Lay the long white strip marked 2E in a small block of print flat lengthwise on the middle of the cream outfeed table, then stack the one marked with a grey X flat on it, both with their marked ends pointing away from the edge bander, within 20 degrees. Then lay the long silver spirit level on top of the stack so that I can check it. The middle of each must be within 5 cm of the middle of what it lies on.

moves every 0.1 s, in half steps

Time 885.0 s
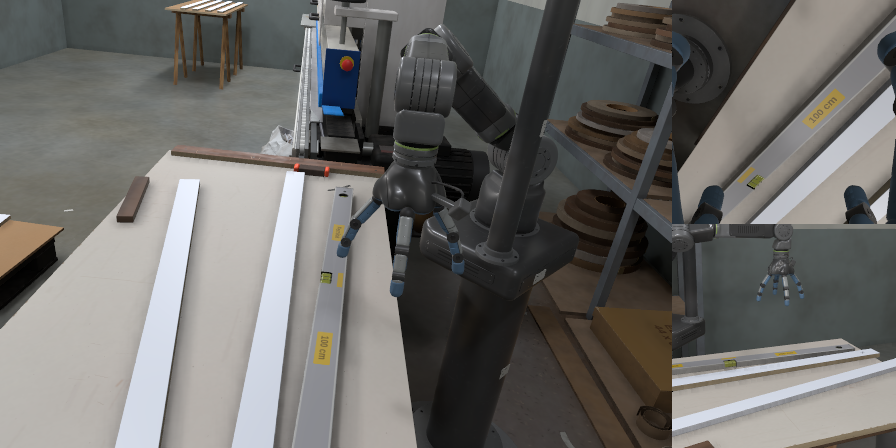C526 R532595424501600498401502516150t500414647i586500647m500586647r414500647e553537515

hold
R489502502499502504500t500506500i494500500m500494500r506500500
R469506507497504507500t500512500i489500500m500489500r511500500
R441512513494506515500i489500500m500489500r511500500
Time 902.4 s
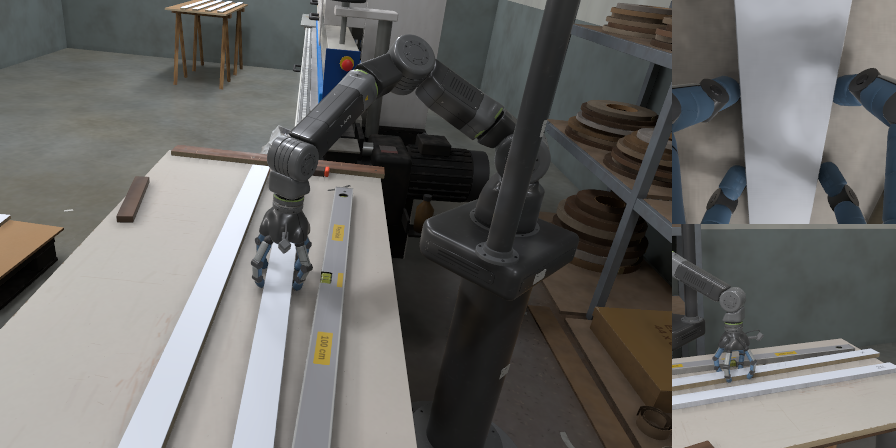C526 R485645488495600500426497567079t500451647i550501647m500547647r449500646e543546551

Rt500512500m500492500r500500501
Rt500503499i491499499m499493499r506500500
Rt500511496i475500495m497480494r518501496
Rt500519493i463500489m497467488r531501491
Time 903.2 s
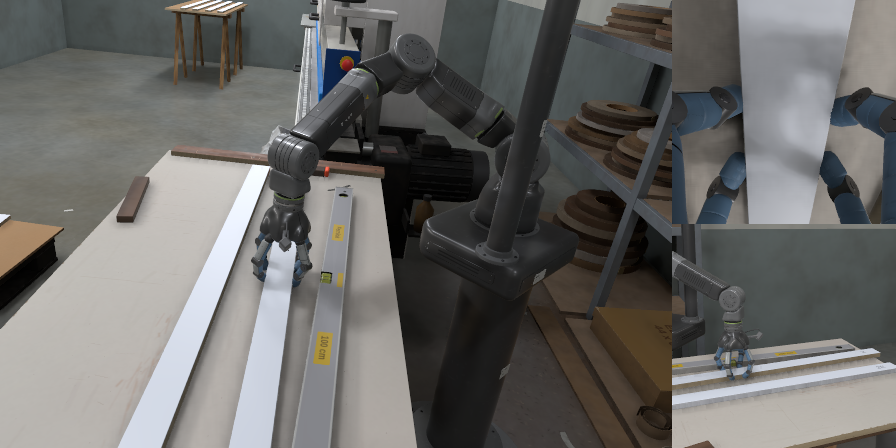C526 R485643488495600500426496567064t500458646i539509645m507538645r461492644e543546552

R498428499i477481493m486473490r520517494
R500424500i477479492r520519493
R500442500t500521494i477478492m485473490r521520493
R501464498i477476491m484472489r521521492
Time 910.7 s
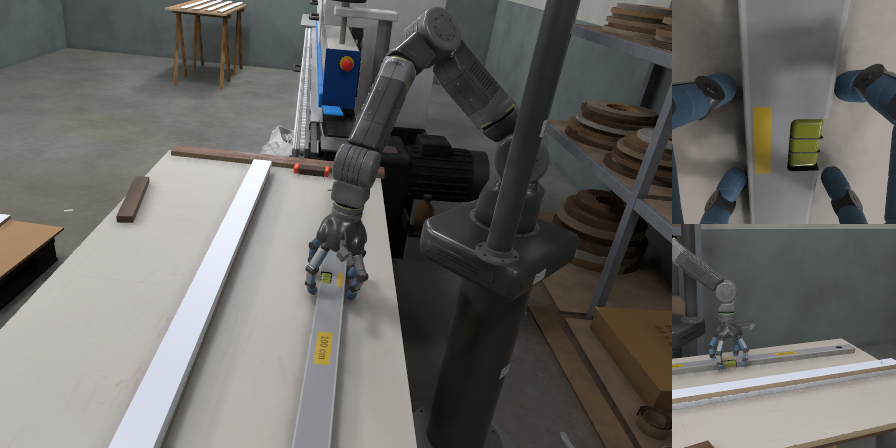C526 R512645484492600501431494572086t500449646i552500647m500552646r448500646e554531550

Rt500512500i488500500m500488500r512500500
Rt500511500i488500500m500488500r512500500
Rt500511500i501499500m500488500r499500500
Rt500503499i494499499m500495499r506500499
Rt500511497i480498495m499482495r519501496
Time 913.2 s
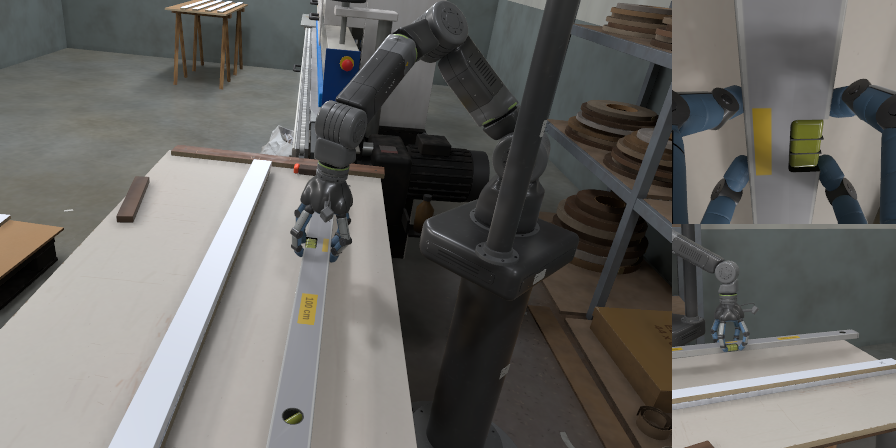C526 R501626486492600500431494572065t500459646i542504646m504540646r460496645e557529554

R388476518i471480488m487471488r525518490
R382480521
R382488521m486471488r525519490
R381492520500498500500
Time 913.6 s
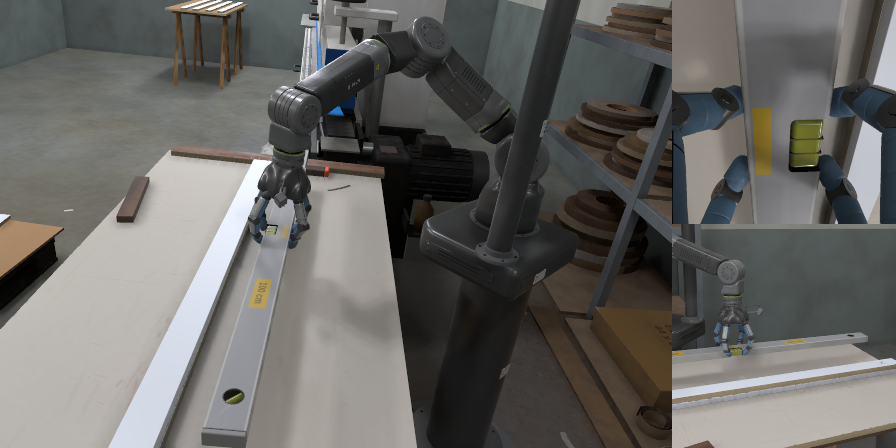C526 R480622490493600501430494571065t500459646i542503646m504540646r460497645e548538551

R381498520
R378504521t501522492m485471488r525520490
R396522519
R424542513497500501500m484471488
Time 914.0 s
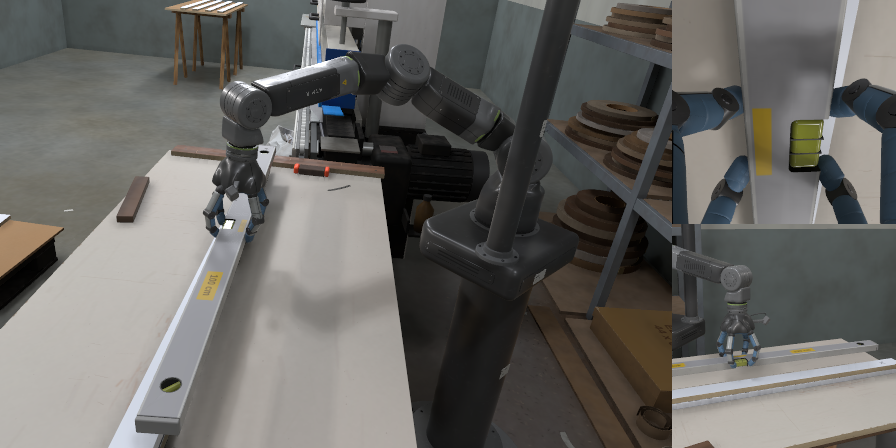C526 R458624494494600501429495571065t500459646i542504646m504540646r460497645e539553543

R457554507
R480552503m483470488
R493540502
R497526501
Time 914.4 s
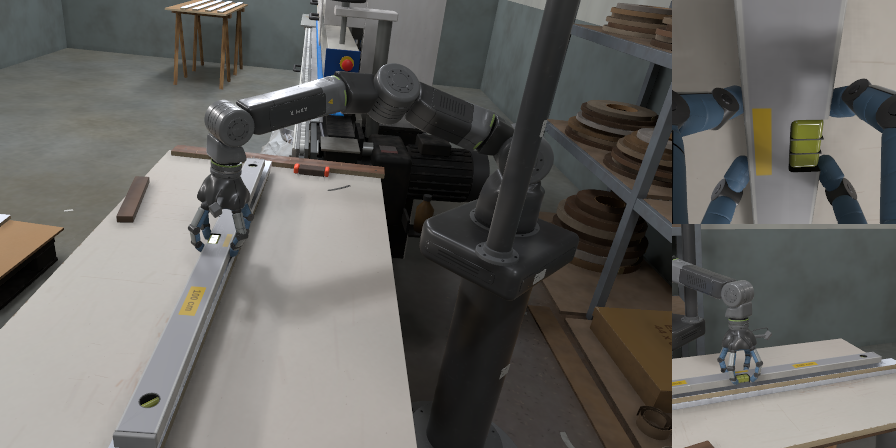C526 R453634495494600500429496570065t500459646i542504646m504540646r460497645e535561540

R499514502t501522492m482470487
R500504500
hold
Rt501522492m481470487
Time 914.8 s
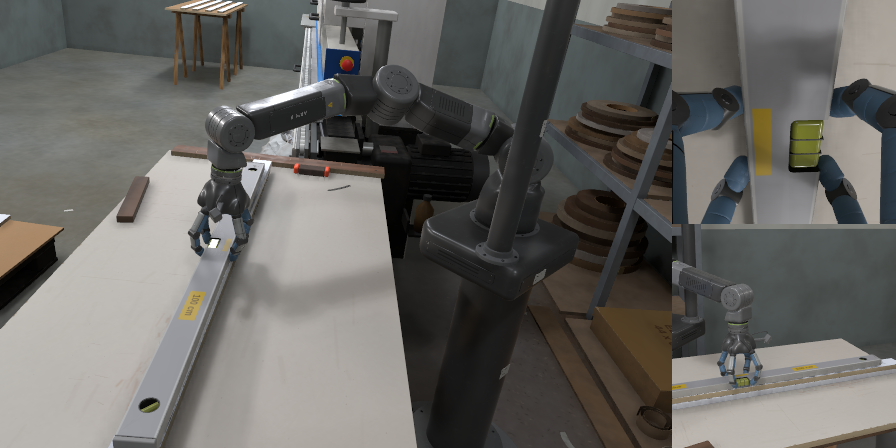C526 R453636495493600500429495570066t500458646i542504646m504540646r460496645e535561541

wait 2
R500502500t501511497i483493495m494482495r515506496
R500500500t500500501i499500500m500499500r501500500
R500498500t500499500i501500500m500501500r499500500
R501496498t500499500i501499500m499502500r498501500
Rt500499499i501499500m498502500r498502500
Rt500498500i502499500m498502500r497502500
Rt500491500i509497500m497510500r490503500
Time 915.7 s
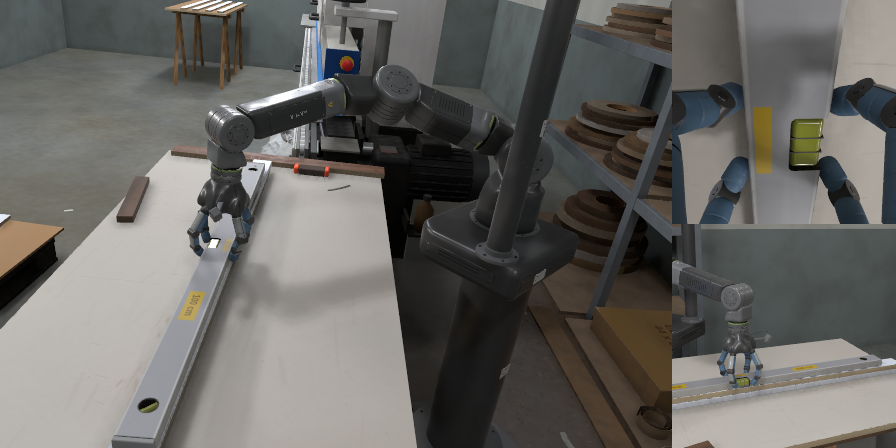C526 R453636495493600500429495570072t500456646i545505646m504543646r457496646e535561541

Rt500489500i511496500m496513500r487504500
Rt500492500i508496500m496511500r490503501
Rt500498500i503498500m498504500r496502501
R500496500t500498500i502499500m499502500r498500500
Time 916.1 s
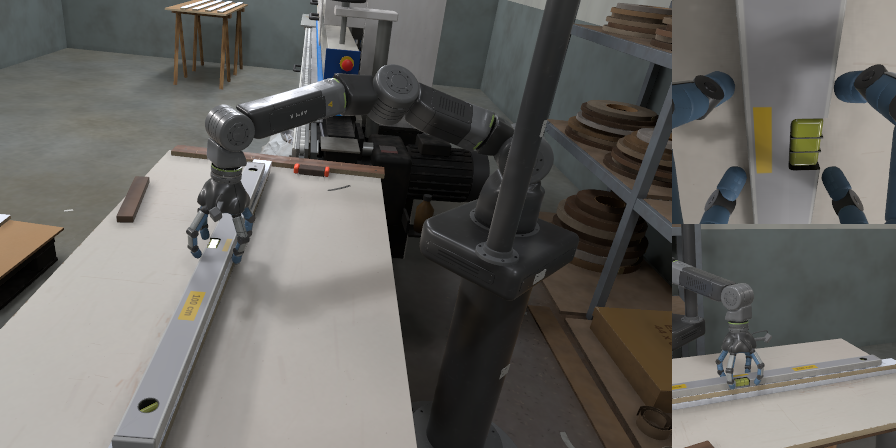C526 R453635495493600500429495571092t500446646i554500646m500554646r446500646e535561541

R502478501502500501500t500496500i504500500m500504500r496500500
R504452500502500505500
R515422500500500515500m500503500
R528404500501500526500
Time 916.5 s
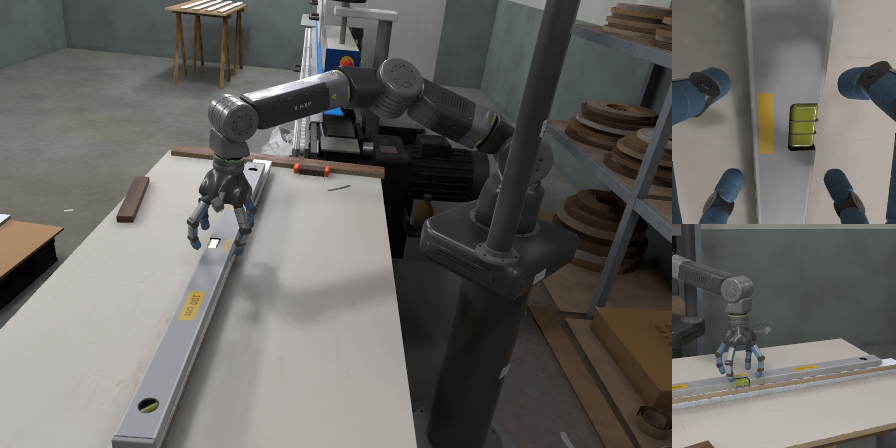C526 R454628494490599501429492570099t500443646i557500646m500558646r442500646e537556542

R554404500501502530500e570378553
R576416498501502530500
R593428498500500528500
R601436499500500528500
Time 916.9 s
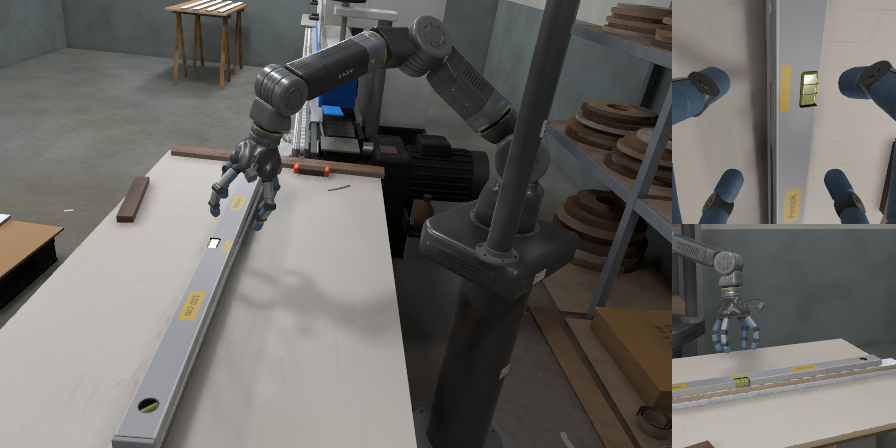C526 R465611494470595501433478571099t500442646i558500646m500558646r442500646e552533552

R596448497501500524500
R581460497502500518500
R550478498501500509500
R523490501
